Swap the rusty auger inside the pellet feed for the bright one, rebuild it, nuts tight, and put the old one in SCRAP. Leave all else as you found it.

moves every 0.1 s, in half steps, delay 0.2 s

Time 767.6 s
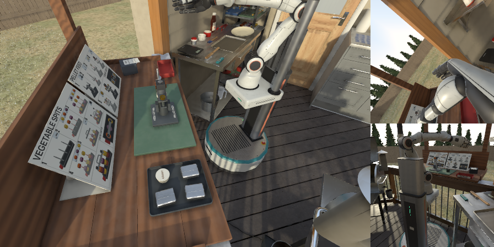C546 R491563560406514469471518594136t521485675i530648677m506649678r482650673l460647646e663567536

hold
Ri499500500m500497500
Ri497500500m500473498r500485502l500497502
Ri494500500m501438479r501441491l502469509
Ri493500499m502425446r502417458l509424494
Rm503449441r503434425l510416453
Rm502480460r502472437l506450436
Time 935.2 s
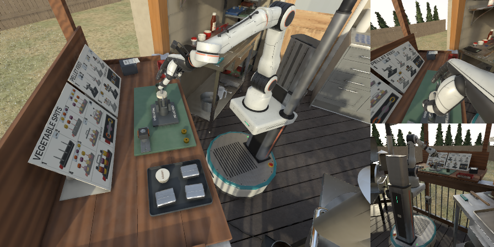C546 R468617426438577488481500598046t521520676i521612678m509563597r486559586l469557577e601558467

R459512407498498501500m500499507r500499506l501499506
R459516407
R461530410r500500502
R466546419500496503500l500500501
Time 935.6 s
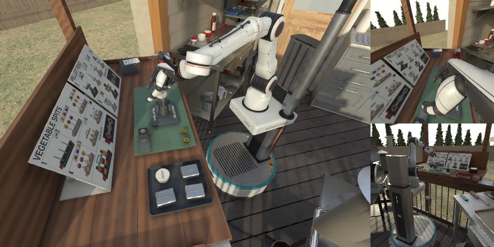C546 R460619408438578488481500598046t521520676i521613678m509562605r486557593l470556584e587565452

R474568438
R483586457
R489598478497498503500
R498598494
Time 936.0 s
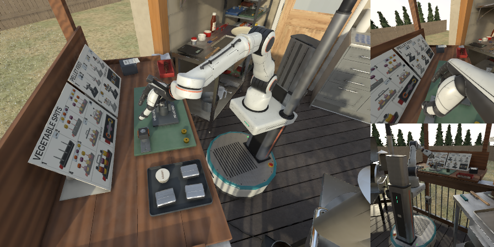C546 R454633393438577488480499598046t522519676i521613678m509562605r486557594l470555584e578575441

R501580502
R503556503
R503528503
hold
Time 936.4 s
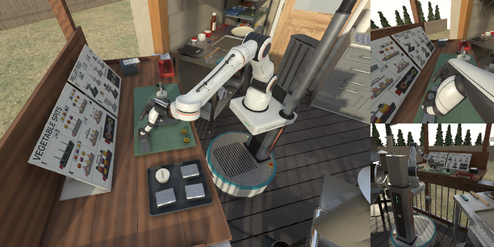C546 R453650392437576487479500598046t521519676i521613678m509562605r486557594l470555584e576578438

hold
hold
R501498504
hold
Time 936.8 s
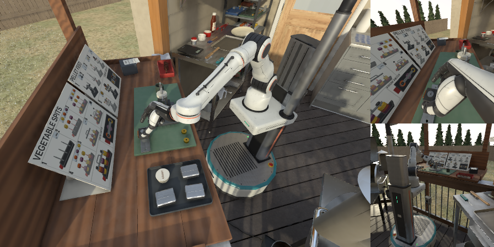C546 R453652392437577487479500598046t521519676i521613678m509562605r486557594l470555584e576578438

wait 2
R500518503t500506500i500495500
R500536503t500512500i500489500
R500544503t500512500i500488500
R500534503t500511500i500488500
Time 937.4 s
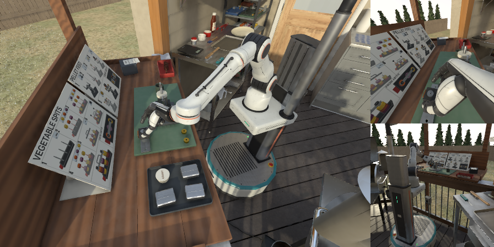C546 R453656392437577487479500598038t522525677i521607678m509562605r486557594l470555584e575579438

R501520504t500498500
R501506504t500506499i501495499m500500499r500500499l501500499
Rt501521495i502483495m500500496r500500496l501501497
Rt502535490i504472490m500500495l501501496
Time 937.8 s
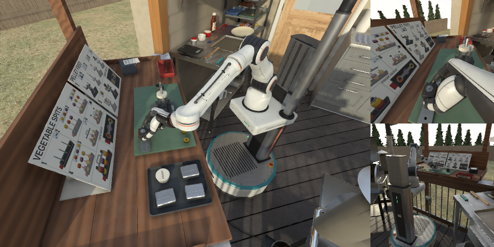C546 R453661392437577487479500598029t522529677i522597678m509562605r486557594l470555584e574580437

Rt503536490i504470490m500500495r500500496l501501496
Rt503538489i505467489m500500495r500500496l501501497
Rm500500496r500500496l500501497
Ri504467489m500500496r499501496l500500497
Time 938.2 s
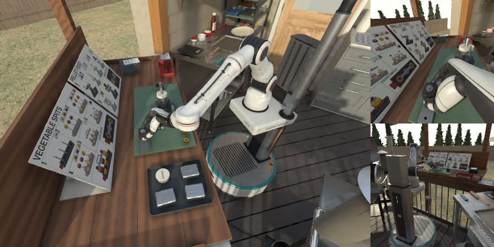C546 R453661392437577487479500598026t522532676i523596677m509562597r486557587l471557579e574580437

Rm500500496r499501496l500501497
Rm500500496r500501496l500501497
Rm500501496r500501496l500501497
R503492503
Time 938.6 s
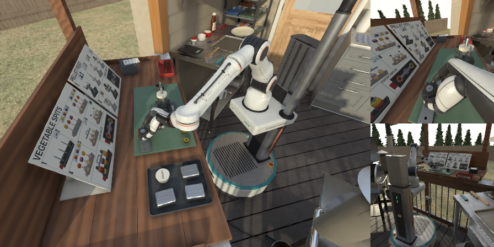C546 R453661392437577487479500598026t522532676i522596677m509562592r486558582l469558575e574580437

R503468503m500502498r499502498l500501498
R503436503
R503402503
R504386505
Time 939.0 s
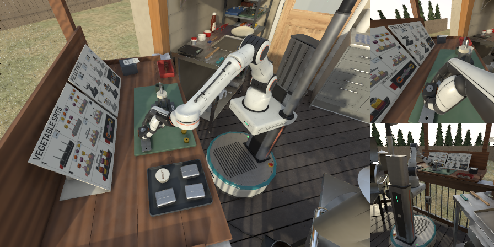C546 R453653392437577487479500598027t520532676i521597677m509564589r485560580l469559572e575578438

R503382503
R501382504
R501384504
R503386510498500501500
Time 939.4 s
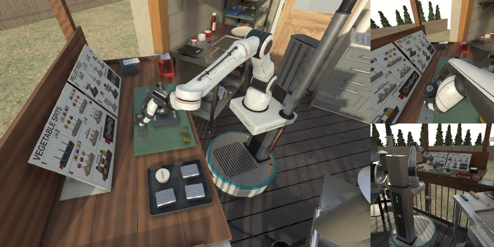C546 R453629392438577487479500598027t520532676i521597677m509564589r485560580l469560572e578575441

R513400534
R520422561
R526454588
R532480604
